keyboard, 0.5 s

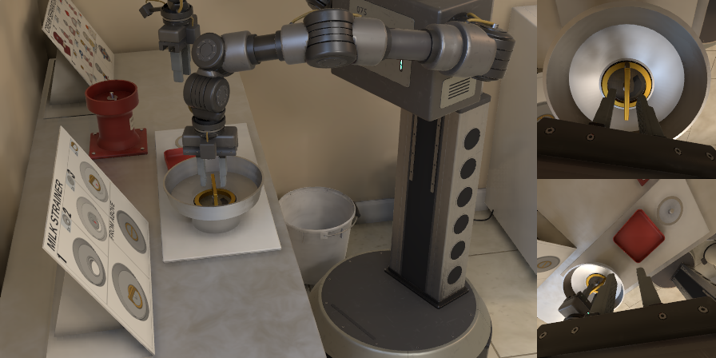R -210 721 1627, 0 100 0, 31 0 95, 32. L -140 894 1449, 0 100 0, 100 0 -8, 32. Base. Camera 1006, -1 53 85, 100 2 0

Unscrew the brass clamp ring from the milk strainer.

L> r7 e54
